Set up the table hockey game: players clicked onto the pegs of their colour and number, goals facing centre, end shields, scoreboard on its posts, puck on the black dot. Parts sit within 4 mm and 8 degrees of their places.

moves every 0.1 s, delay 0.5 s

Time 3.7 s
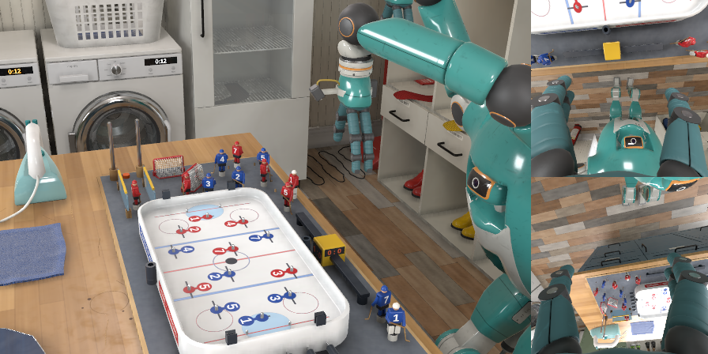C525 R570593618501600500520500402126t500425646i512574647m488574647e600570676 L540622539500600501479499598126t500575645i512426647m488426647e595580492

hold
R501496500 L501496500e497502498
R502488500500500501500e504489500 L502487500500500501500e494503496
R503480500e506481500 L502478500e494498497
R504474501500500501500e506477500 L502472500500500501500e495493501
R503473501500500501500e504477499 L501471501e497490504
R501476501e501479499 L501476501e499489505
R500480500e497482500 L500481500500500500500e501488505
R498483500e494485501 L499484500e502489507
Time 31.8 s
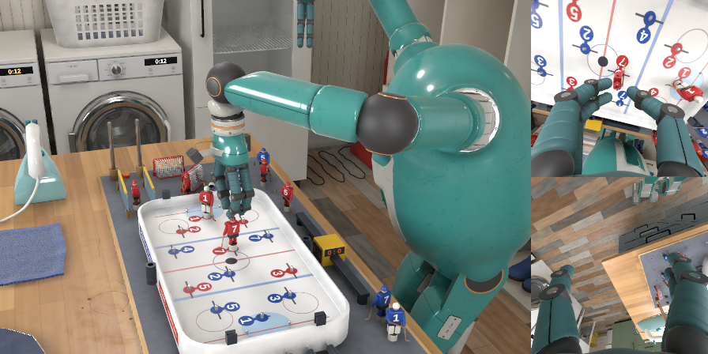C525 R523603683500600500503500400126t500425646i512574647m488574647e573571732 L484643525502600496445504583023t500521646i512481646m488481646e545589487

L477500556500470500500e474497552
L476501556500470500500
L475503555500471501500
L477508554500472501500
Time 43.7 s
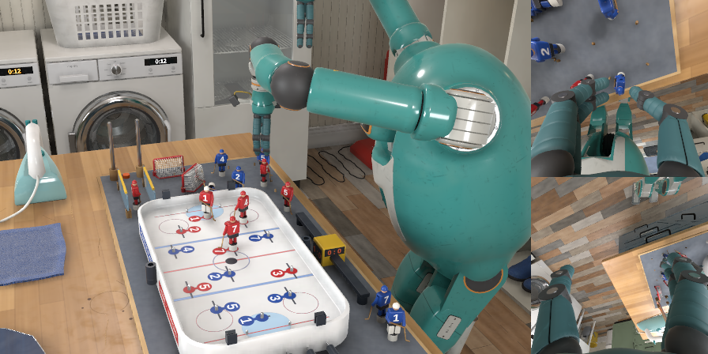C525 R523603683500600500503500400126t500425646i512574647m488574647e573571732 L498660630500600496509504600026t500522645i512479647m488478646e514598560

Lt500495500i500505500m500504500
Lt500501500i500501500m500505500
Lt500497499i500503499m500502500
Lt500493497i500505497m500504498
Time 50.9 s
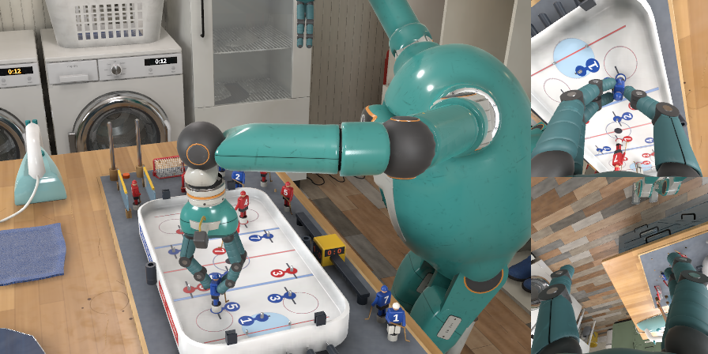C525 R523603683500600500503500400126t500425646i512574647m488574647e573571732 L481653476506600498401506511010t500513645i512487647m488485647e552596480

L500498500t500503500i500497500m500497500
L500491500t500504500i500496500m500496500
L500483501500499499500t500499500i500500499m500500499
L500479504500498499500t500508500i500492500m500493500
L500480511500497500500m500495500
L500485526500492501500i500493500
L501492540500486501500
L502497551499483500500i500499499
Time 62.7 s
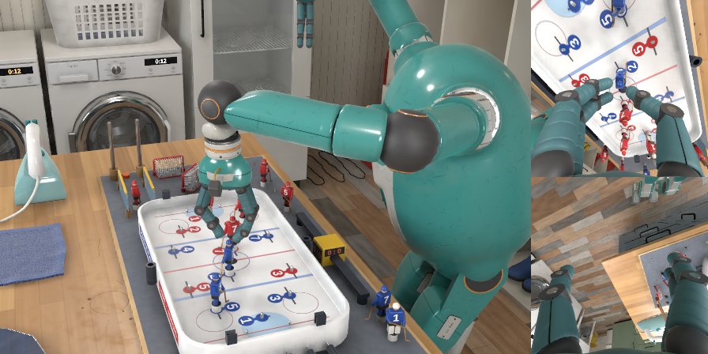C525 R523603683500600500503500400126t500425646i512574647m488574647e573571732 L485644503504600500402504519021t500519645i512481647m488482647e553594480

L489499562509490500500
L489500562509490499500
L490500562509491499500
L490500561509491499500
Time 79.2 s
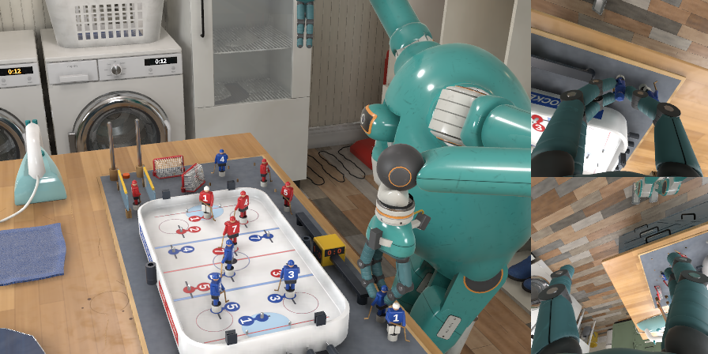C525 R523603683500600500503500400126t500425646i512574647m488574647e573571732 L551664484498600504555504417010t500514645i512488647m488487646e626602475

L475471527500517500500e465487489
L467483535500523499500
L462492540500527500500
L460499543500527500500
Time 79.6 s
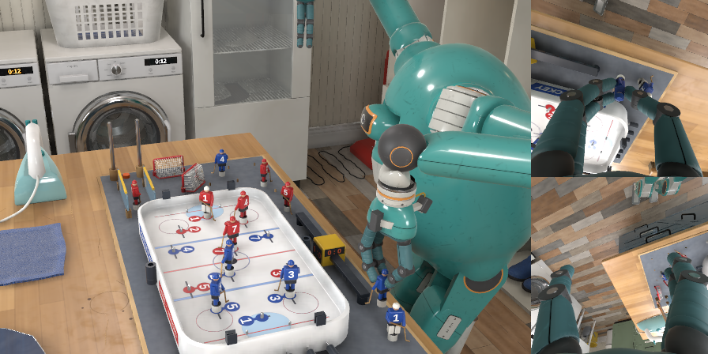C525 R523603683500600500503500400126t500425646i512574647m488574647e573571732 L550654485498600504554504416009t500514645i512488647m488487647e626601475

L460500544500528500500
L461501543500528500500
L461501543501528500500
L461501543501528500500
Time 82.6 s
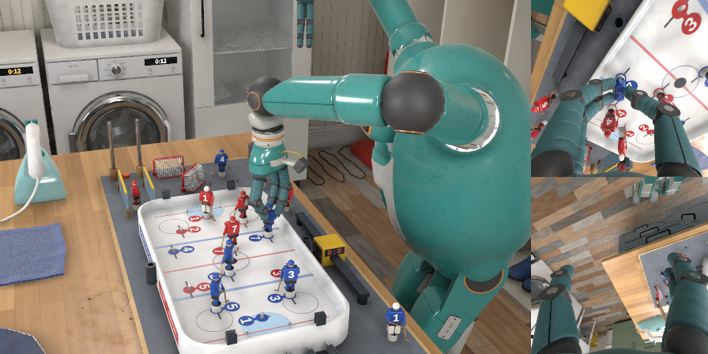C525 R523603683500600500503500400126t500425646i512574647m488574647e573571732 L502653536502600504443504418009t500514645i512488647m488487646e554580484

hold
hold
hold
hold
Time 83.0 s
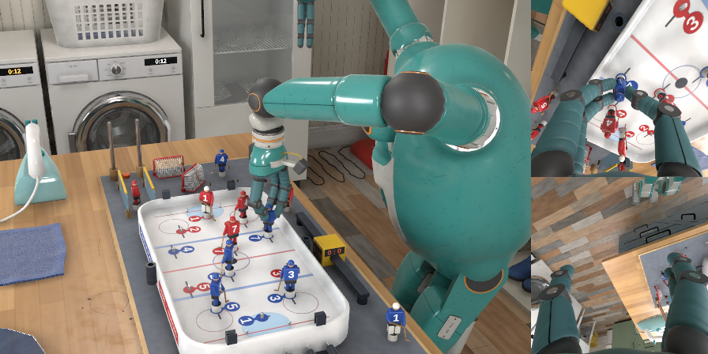C525 R523603683500600500503500400126t500425646i512574647m488574647e573571732 L502654536501600504443504418009t500514645i512488646m488488646e554580484

L500499499
L500498499
L500498500
L500498500
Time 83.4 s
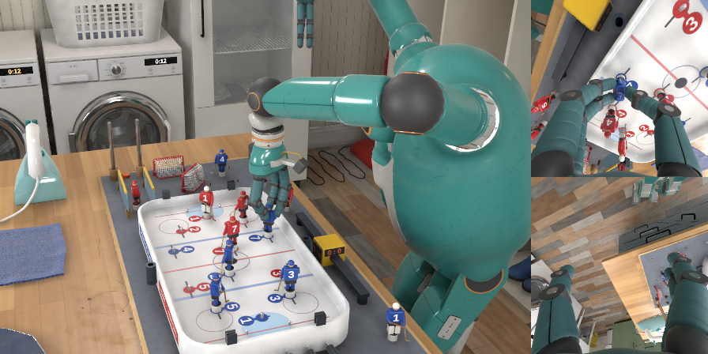C525 R523603683500600500503500400126t500425646i512574647m488574647e573571732 L502654536502600504443504418009t500514645i512488647m488488646e554580484

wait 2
Lt500495498i500505498m500504498
L500499500t500500499i500501500m500501500
Lt500502500i500498500m500499500
L500498500t500503500i500497500m500497500
L500491500t500503500i500496500m500496500
L500483500t500499500i500500499m500500499
L501479503t500507500i500492500m500493500
L502480510t500506500
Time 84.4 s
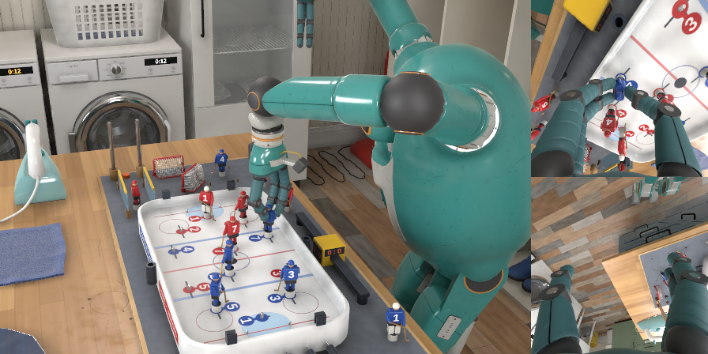C525 R523603683500600500503500400126t500425646i512574647m488574647e573571732 L502653536502600504443504418011t500515645i512487647m488487647e554580484

L505486524499501499500i500493500m500493500
L509492539t500503500
L512497550500502500500e477487524
L513500557500503500500e473486531
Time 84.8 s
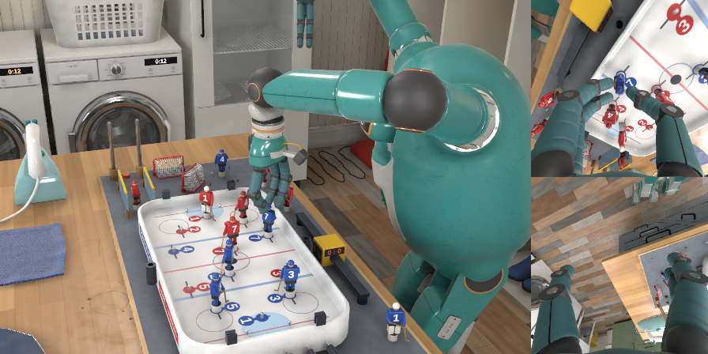C525 R523603683500600500503500400126t500425646i512574647m488574647e573571732 L502648536502600504443504418016t500517645i512484647m488484646e555579484

L514502558e471488535
L513504557500502500500e472489538
L512512549
L509518537501502500500
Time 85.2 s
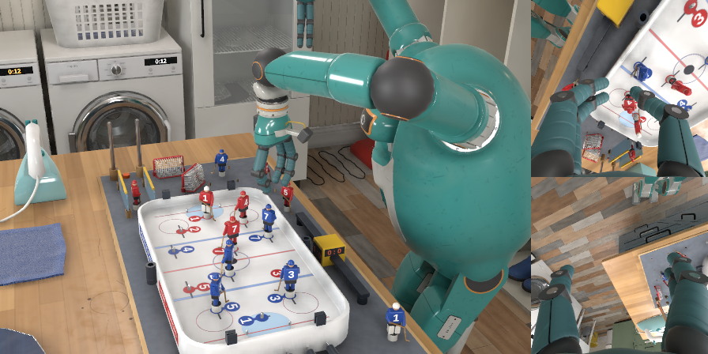C525 R523603683500600500503500400126t500425646i512574647m488574647e573571732 L505643549502600503442504419029t500524645i512477647m488477646e551576488

L505519522
L502517508
L501513502
L500508500
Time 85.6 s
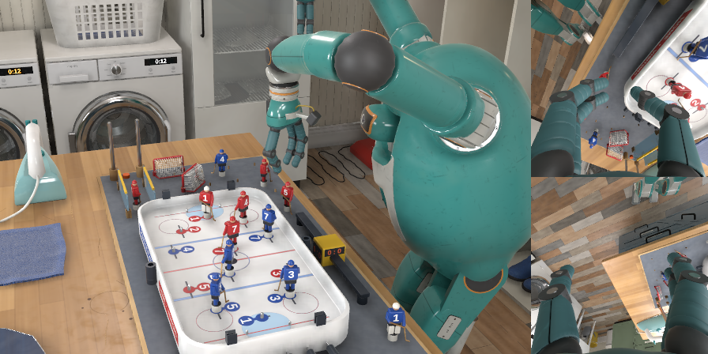C525 R523603683500600500503500400126t500425646i512574647m488574647e573571732 L510644574502600502439503421030t500524645i512477647m488477646e538570504

L500503500500500500500
L500501500
hold
hold
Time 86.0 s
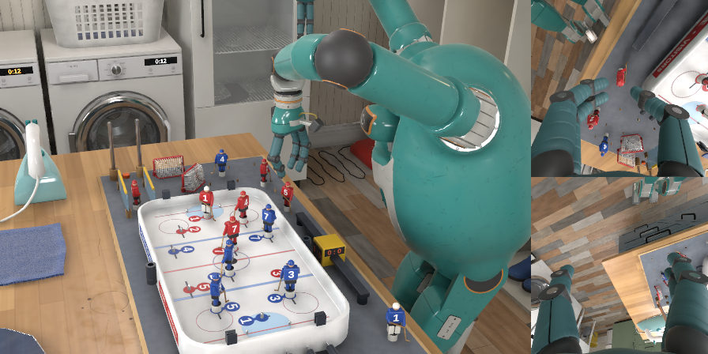C525 R523603683500600500503500400126t500425646i512574647m488574647e573571732 L512652582503600503438504422030t500524645i512477647m488477646e531572512

hold
L500509500t500498500i500502500m500501500
L500518500500499500500t500494499i500504499m500504500
L500520500t500499500i500501500m500501500
L500518500t500496499i500504499m500503499
L500513500t500496500i500504500m500504500
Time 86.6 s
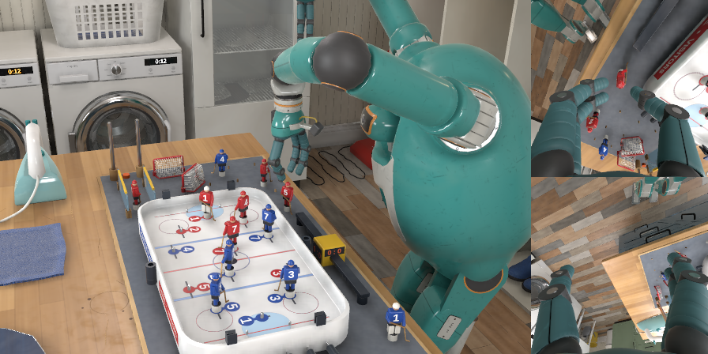C525 R523603683500600500503500400126t500425646i512574647m488574647e573571732 L512653582503600503438504422030t500524645i512477647m488477646e530573513

L500508500
Lt500497501i500504501
Lt500497501i500504501m500504501
Lt500496500i500504500m500504500
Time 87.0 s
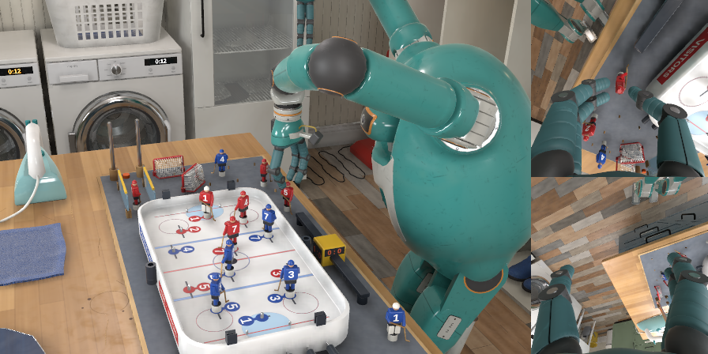C525 R523603683500600500503500400126t500425646i512574647m488574647e573571732 L512659582503600503439504421024t500521645i512479646m488479646e528576513

Lt500495500i500506500m500505500
Lt500495500i500506500m500505500
Lt500499499i500502499m500501499
Lt500495498i500504498m500504499
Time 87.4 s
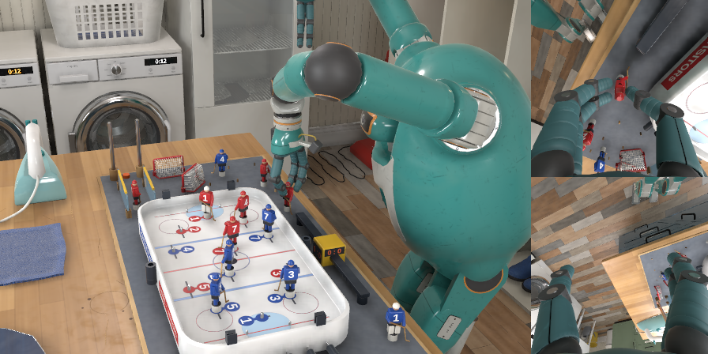C525 R523603683500600500503500400126t500425646i512574647m488574647e573571732 L512663582503600503439504421017t500517645i512483646m488482646e527578514

L500501499t500491495i500506496m500506497
L500499499t500490495i500507497m500507497
L500490500t500489496i500507497m500507497
L500479501t500490496
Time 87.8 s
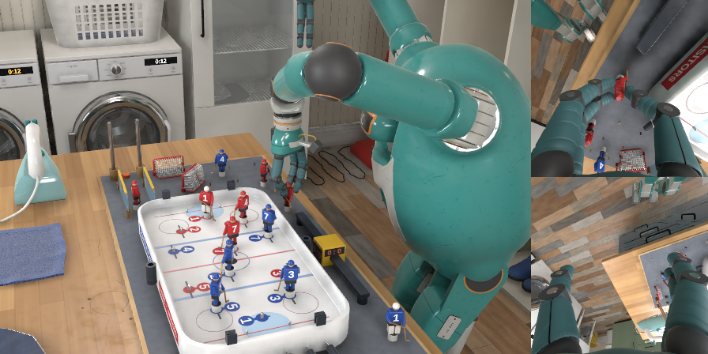C525 R523603683500600500503500400126t500425646i512574647m488574647e573571732 L512663582502600503439504421011t500514646i512487647m488486647e527578514

L499463500
L499451499e516477495
L497447494500502500500
L492450486500504500500
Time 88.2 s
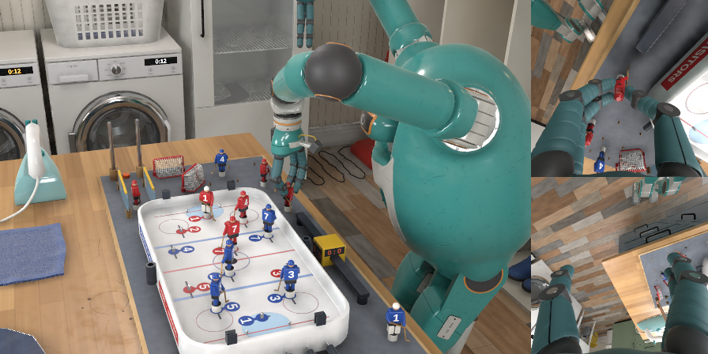C525 R523603683500600500503500400126t500425646i512574647m488574647e573571732 L512663582503600503439504421010t500513645i512487646m488486646e527578514

L485464470499507499500
L478477456499511500500
L475489447500513500500
L473496444500514500500
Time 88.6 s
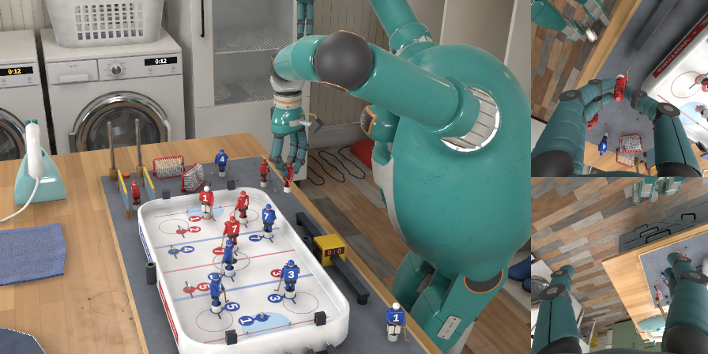C525 R523603683500600500503500400126t500425646i512574647m488574647e573571732 L512648582502600503439504421009t500513645i512487646m488486646e532571512

L473500444499514500500e514511478
L473501444499514500500e513509483
L472500444499514500500
L472500444500514500500
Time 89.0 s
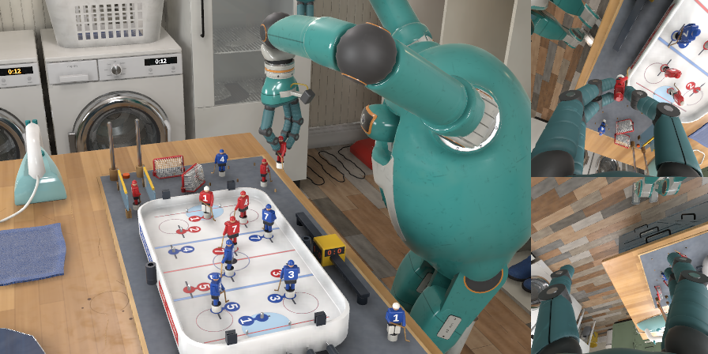C525 R523603683500600500503500400126t500425646i512574647m488574647e573571732 L506632570503600502431504428009t500513645i512487646m488486646e540568503

L473501443500515500500
L473500444499515500500
L473500445499514500500
L472501445499514501500
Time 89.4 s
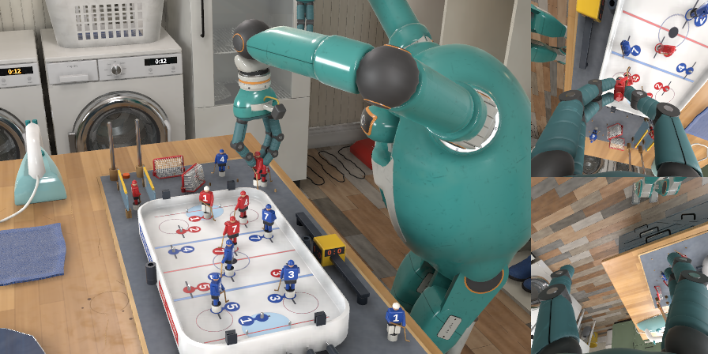C525 R523603683500600500503500400126t500425646i512574647m488574647e573572732 L495631545504600502417504444009t500513645i512487646m488486646e546574493

L473507447500514501500e489506506
L475514450500513500500e485511508
L481525463499510500500e486514506
L488536477499507500500
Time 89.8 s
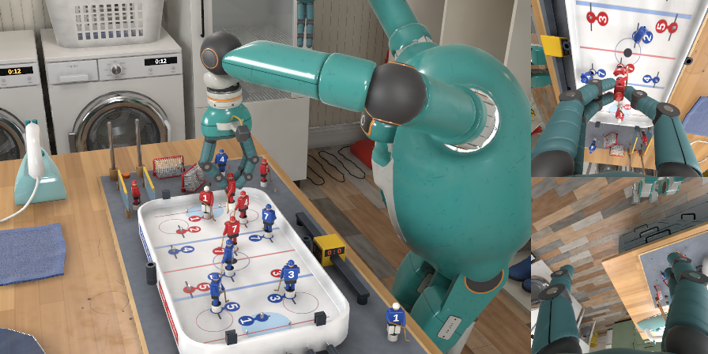C525 R523603683500600500503500400126t500425646i512574647m488574647e573572732 L483631520504600502407505463009t500513645i512487646m488486646e548579489

L493531489
L497523496
L499514500
L500509501
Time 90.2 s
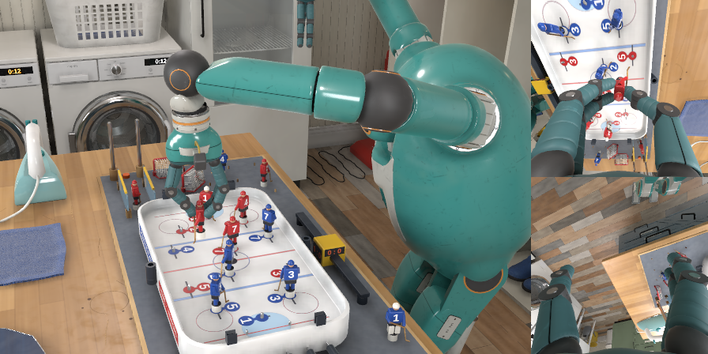C525 R523603683499600500503500400126t500425646i512574647m488574647e573571732 L472633496504600501402504482009t500513645i512487646m488486646e543583491

L500504501
hold
hold
hold
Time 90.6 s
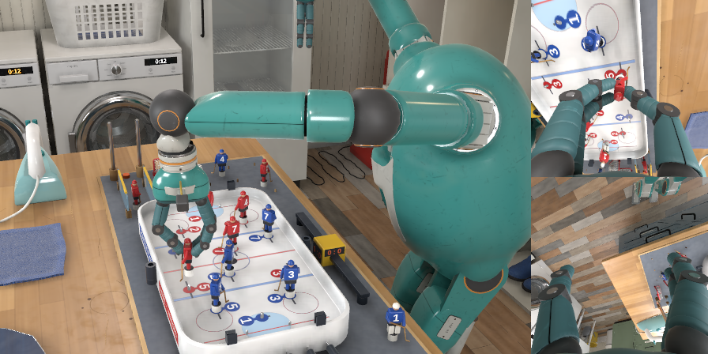C525 R523603683500600500503500400126t500425646i512574647m488574647e573571732 L468646489505600500401505488009t500513645i512487646m488486646e540589491

hold
L500501500
L499503500
L499505500
L499506500
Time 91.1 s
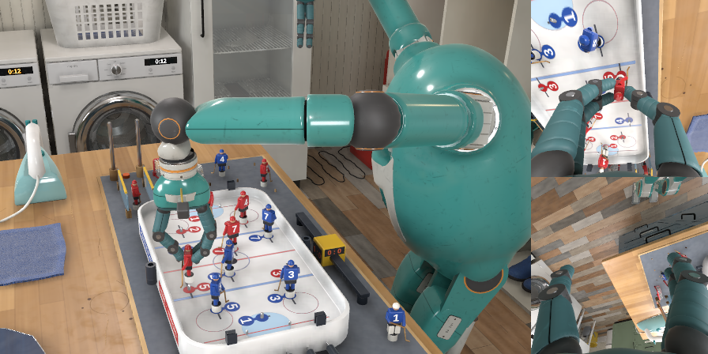C525 R523603683500600500503500400126t500425646i512574647m488574647e573571732 L468649490504600500401504488009t500513645i512487646m488486646e540590491

L500506500
L500506500
L500505500
L500505500i500508497m500508497
L500505500
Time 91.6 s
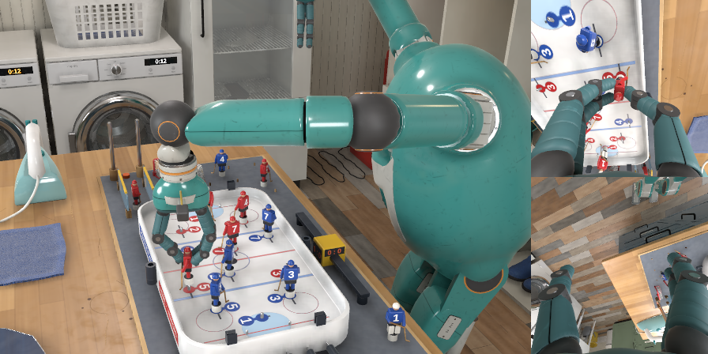C525 R523603683500600500503500400126t500425646i512574647m488574647e573571732 L468650490504600500401504488009t500513645i512487646m488486646e540590491

L500506500
L500506500
L500508500
L500510500
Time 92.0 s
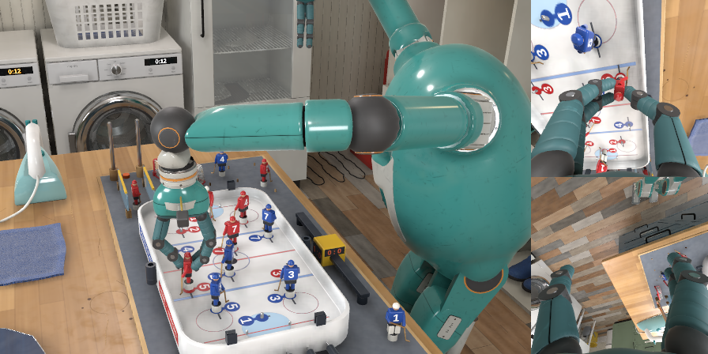C525 R523603683500600500503500400126t500425646i512574647m488574647e573571732 L468653490504600500401504488009t500513645i512487646m488486646e540591490

L499501500500500500500
L500500500
hold
hold
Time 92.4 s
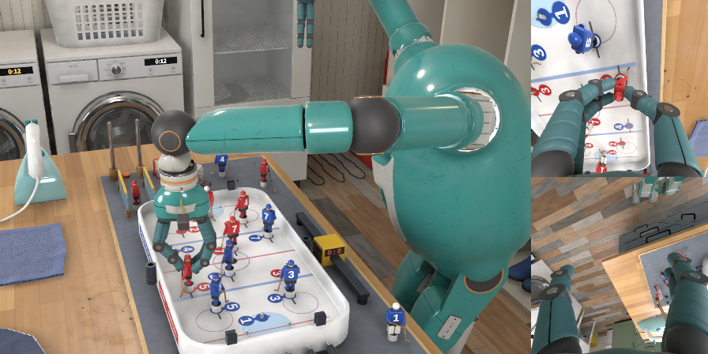C525 R523603683500600500503500400126t500425646i512574647m488574647e573571732 L468654490504600500401504488009t500513645i512487646m488487646e540592490

hold
hold
L500499500
L500497500
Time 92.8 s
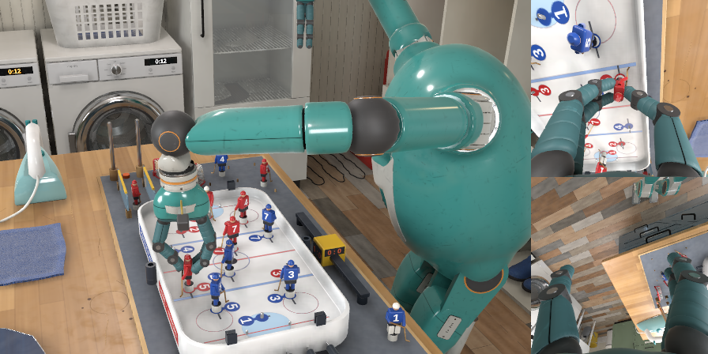C525 R523603683500600500503500400126t500425646i512574647m488574647e573571732 L468654490504600500401504488009t500513645i512487646m488486646e540592490

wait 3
Lt500495499i500504499m500504499
L500499500t500500499i500501500m500501500
Lt500501500i500499500m500499500
L500498500t500503499i500497499m500497499
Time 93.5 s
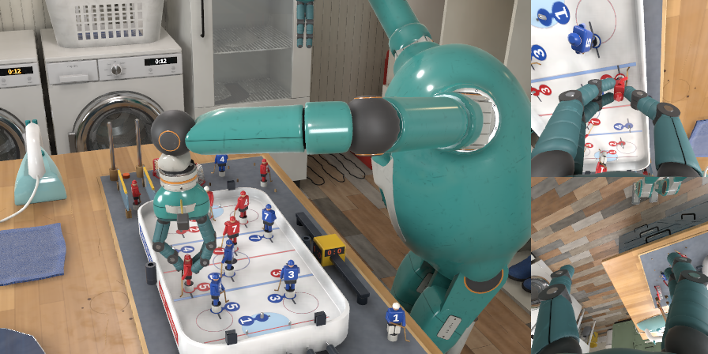C525 R523603683500600500503500400126t500425646i512574647m488574647e573571732 L468653490504600500401504488010t500513645i512487646m488486646e540592490

L500491500t500504500i500496500m500496500
L501482500500501499500t500499500i500501500m500501500
L504476499500502499500t500507500i500493500m500494500
L510474498500505500500t500507500
L526480495500514501500m500494500
L542487490501522500500
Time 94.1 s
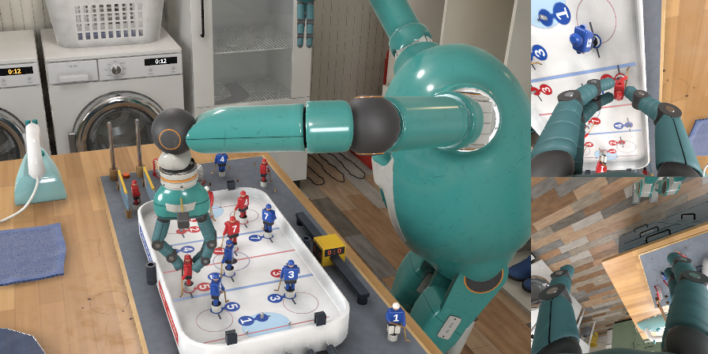C525 R523603683500600500503500400126t500425646i512574647m488574647e573571732 L468652489504600500401504488014t500515645i512485646m488484646e540591490

L553493487501528500500
L558497487501531500500
L560500487500531500500
L561500487500532500500
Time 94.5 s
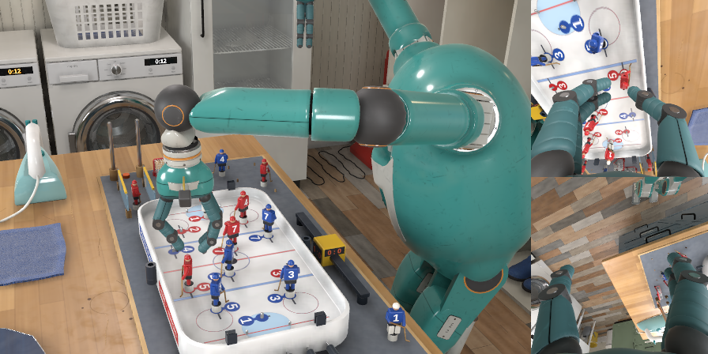C525 R523603683500600500503500400126t500425646i512574647m488574647e573571732 L471642489504600500400504495025t500522645i512479646m488479646e542588490

L560500487501531499500
L560500487501531499500
L560500487500532499500
L560500487500532499500e560512500
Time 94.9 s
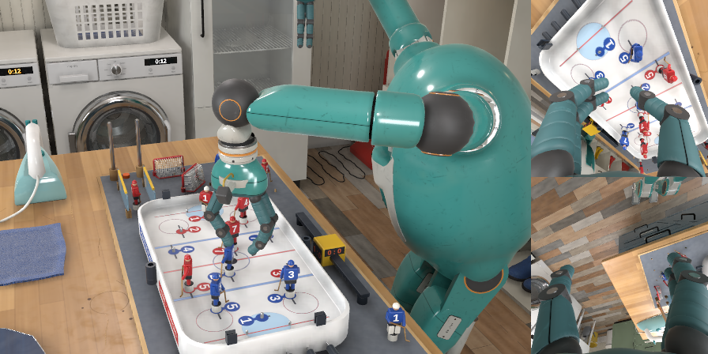C525 R523603683500600500503500400126t500425646i512574647m488574647e573571732 L495640484502600499407503537029t500524645i512477646m488477646e563586477

L559502487500532499500
L557506487500531499500
L548516489500525498500
L536524492500519499500e537512512
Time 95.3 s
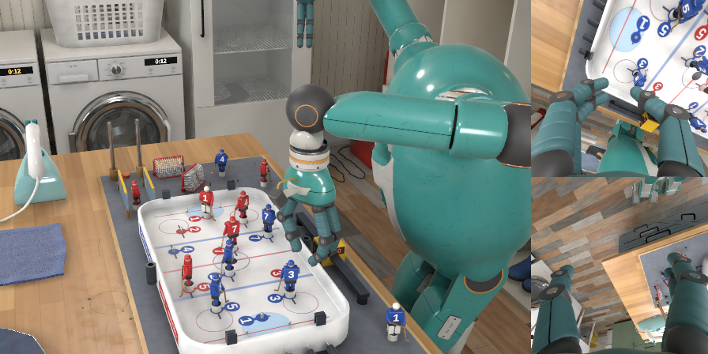C525 R523603683500600500503500400126t500425646i512574647m488574647e573571732 L521640478501600498434503575029t500524645i512477646m488477646e590587471

L519524496500511499500e520509507
L507519498500505499500e508504503
L502513499
L500508500
